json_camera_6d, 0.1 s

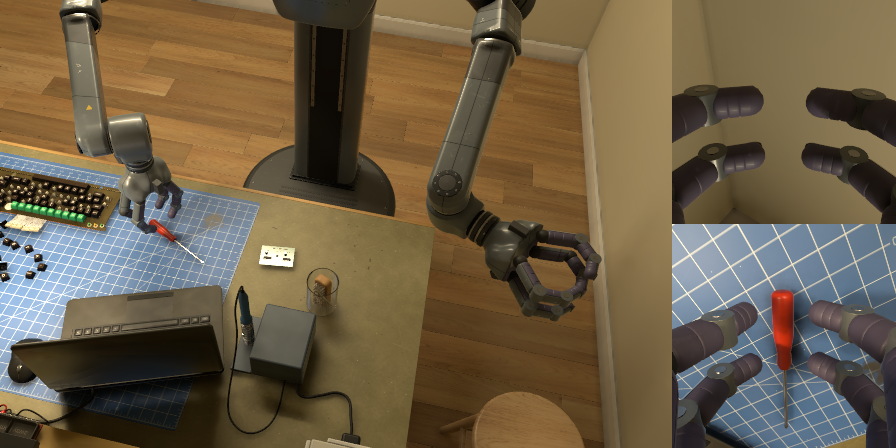R -430 -21 1412, -6 61 79, 63 -59 50, 37, tips 22 -28 176, 22 28 176, -22 28 176, -22 -28 176. L 398 113 944, 74 54 -39, 67 -57 48, 27, tips 22 23 156, 22 -23 156, -22 -23 156, -22 23 156. Camera 1188, 5 -61 -79
{"right": {"position": [-0.430, -0.021, 1.412], "rotation": [-0.773, -0.529, 0.350, 0.632, -0.595, 0.498], "gripper": 0.037, "thumb": [0.022, -0.028, 0.176], "index": [0.022, 0.028, 0.176], "middle": [-0.022, 0.028, 0.176], "ring": [-0.022, -0.028, 0.176]}, "left": {"position": [0.398, 0.113, 0.944], "rotation": [-0.034, 0.617, 0.786, 0.668, -0.571, 0.477], "gripper": 0.027, "thumb": [0.022, 0.023, 0.156], "index": [0.022, -0.023, 0.156], "middle": [-0.022, -0.023, 0.156], "ring": [-0.022, 0.023, 0.156]}}

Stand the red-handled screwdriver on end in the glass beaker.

{"right": {"position": [-0.430, -0.016, 1.418], "rotation": [-0.774, -0.523, 0.357, 0.632, -0.595, 0.497], "gripper": 0.037, "thumb": [0.022, -0.028, 0.176], "index": [0.022, 0.028, 0.176], "middle": [-0.022, 0.028, 0.176], "ring": [-0.022, -0.028, 0.176]}, "left": {"position": [0.398, 0.113, 0.944], "rotation": [-0.034, 0.617, 0.786, 0.668, -0.571, 0.477], "gripper": 0.026, "thumb": [0.022, 0.023, 0.156], "index": [0.022, -0.023, 0.156], "middle": [-0.022, -0.023, 0.156], "ring": [-0.022, 0.023, 0.156]}}
